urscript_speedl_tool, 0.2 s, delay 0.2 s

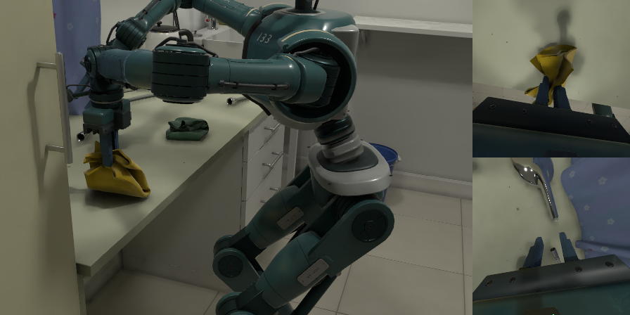R -377 405 1367, -60 79 -7, -77 -56 30, 33. L -254 453 1097, 0 100 1, 34 -1 94, 10. Base. Camera 1299, 1 37 93, 100 -3 0

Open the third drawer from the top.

speedl(in_tool([0.001, 0.000, 0.000, -0.12, 0.16, -0.49]), a=5) # right
rq_move(172) # right
speedl(in_tool([0.010, 0.030, -0.088, -0.01, 0.02, -0.58]), a=5) # left
rq_move(240) # left
set_base([0.000, 0.000, 0.00])
